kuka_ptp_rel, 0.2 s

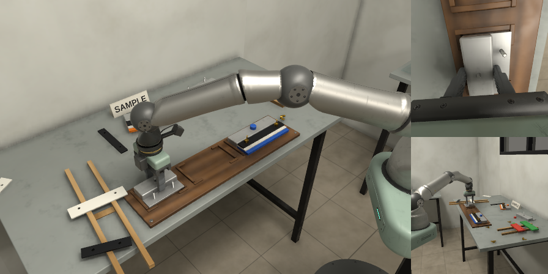R joints -6 68 8 42 -8 72 142, 746 108 41, -1 -2 -100, -77 64 0, 46. Torso joints 535. Camera 480 813 768, 13 -78 -61, -99 -17 0

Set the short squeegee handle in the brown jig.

PTP_REL {A1 0.65, A2 -0.72, A3 0.40, A4 1.72, A5 0.45, A6 -1.75, A7 -0.42}
GRIP(36.4)
